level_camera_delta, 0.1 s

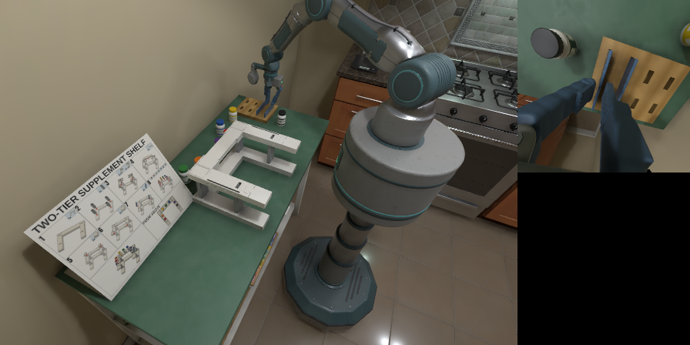R 82 763 1238, 0 100 0, -91 0 41, 15. Base. Camera 844, 3 72 69, 100 -4 0

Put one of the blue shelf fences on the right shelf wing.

R500526499500500500500 B500500500
